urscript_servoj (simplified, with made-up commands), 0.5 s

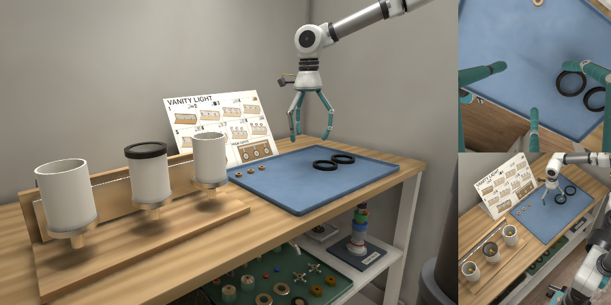R joints 86 75 -108 89 -91 68 -65, 462 -455 144, 0 0 -100, -18 -98 0, 100, tips 0 -57 199, 49 28 199, -49 28 199. Torso joints 519. Base. Camera 36 349 369, 66 -69 -30, -73 -68 -3
servoj([1.5080, 1.3048, -1.8888, 1.5535, -1.5833, 1.1945, -1.1372])
rq_move(109)
set_thumb([0.000, -0.057, 0.199])
set_index([0.049, 0.028, 0.199])
set_middle([-0.049, 0.028, 0.199])
set_torso([0.519])
set_base([0.000, 0.000, 0.0000])

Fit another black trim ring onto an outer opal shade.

servoj([1.4361, 1.3393, -1.9716, 1.3299, -1.4761, 1.0454, -0.9963])
rq_move(108)
set_index([0.050, 0.029, 0.200])
